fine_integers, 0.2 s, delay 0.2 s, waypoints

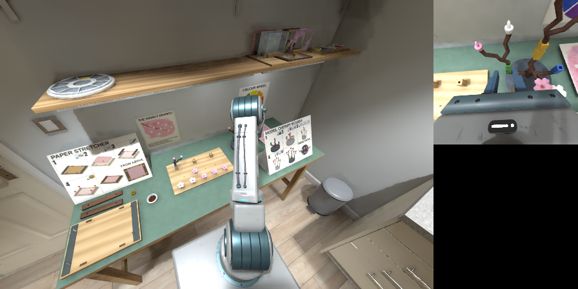R 653 -326 163, 74 5 -68, 6 -100 -1, 30. Camera -1 116 812, 66 -29 -69, -41 -91 0
65333,-32555,16278,-28485,-807,-12527,2999

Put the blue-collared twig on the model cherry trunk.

62657,-23823,16587,-28380,-794,-12668,2999
